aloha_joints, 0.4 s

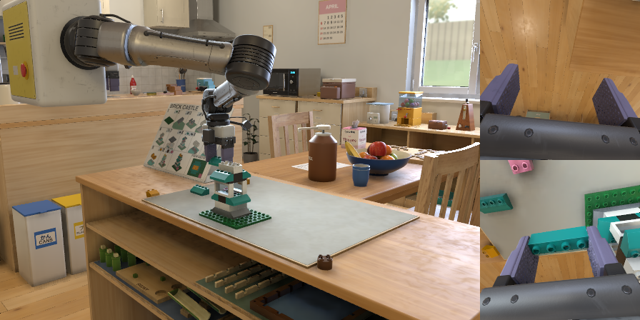R joints 79 56 -107 126 -111 73 69, 384 -238 145, 1 0 -100, 8 -100 0, 62. L joints -28 86 36 113 90 -98 21, 372 526 334, 0 0 -100, 0 -100 0, 94. Torso joints 579. Base. Camera -397 -1330 413, 61 77 -20, 78 -62 -1
[-0.495, 1.507, 0.631, 1.964, 1.570, -1.715, 0.359, 1.00, 1.377, 0.973, -1.860, 2.193, -1.941, 1.274, 1.211, 0.66, 0.579, 0.000, 0.000, 0.000]

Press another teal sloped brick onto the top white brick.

[-0.496, 1.507, 0.630, 1.964, 1.569, -1.715, 0.359, 1.00, 1.467, 1.278, -1.823, 2.351, -1.848, 1.346, 1.042, 0.54, 0.579, 0.000, 0.000, 0.000]
